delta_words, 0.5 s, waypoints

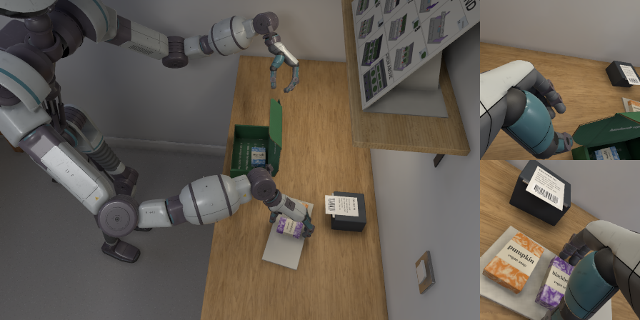R 182 1327 677, -2 100 -5, 94 0 -34, 103, tips 22 -4 153, 30 120 154, 6 119 155. L 167 1157 1200, -24 66 -72, -96 -28 6, 36, tips 21 -30 153, 30 -86 155, 6 -86 154. Base. Camera 2220, 0 81 59, 100 0 0

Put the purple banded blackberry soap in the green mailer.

R down 1 close 21t500512500i500487500m500489500 L down 1 open 1t500501500i500500500m500500500 B500500500
